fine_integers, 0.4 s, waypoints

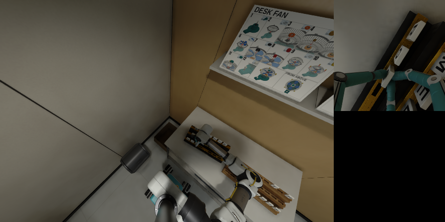R 478 56 57, -3 0 -100, 99 16 -3, 3, tips 0 -10 198, 4 6 197, -4 6 197. Base. Camera 36 43 1127, 41 37 -83, 67 -74 0
47775,5603,5734,-20184,-23760,340,338,0,-979,19815,363,609,19739,-423,605,19712,0,0,0

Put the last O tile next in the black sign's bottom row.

47797,5601,5842,-20182,-23759,329,0,0,-1097,19818,467,611,19743,-531,606,19716,0,-11,1
